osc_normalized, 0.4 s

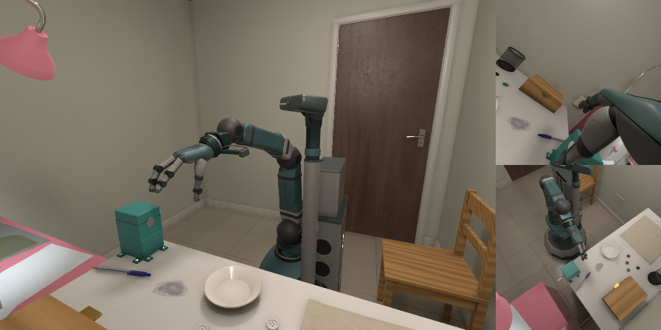R 175 536 1105, 11 46 -88, 21 86 47, 96, tips 15 -13 123, 21 105 124, 4 106 125. Camera -213 938 1295, 44 -87 -23, -90 -44 -2

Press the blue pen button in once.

done
